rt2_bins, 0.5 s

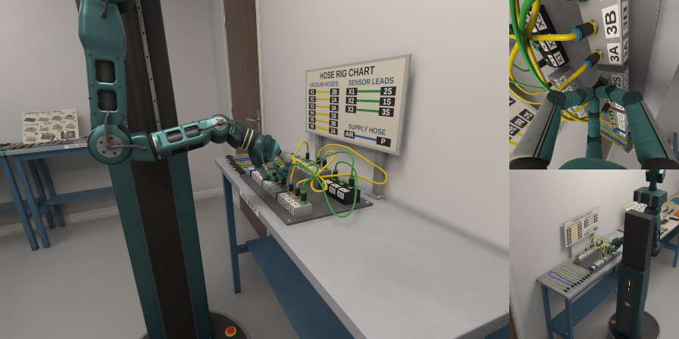R 65 384 969, -21 58 -78, -68 -66 -31, 5, tips 0 -10 152, 10 6 151, -9 5 152. Base. Camera 775 72 1230, -91 29 -30, 32 95 -6

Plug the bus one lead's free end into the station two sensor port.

0 126 132 131 65 106 132 230 128 126 128 129 128 128 126 129 129 128 128 128
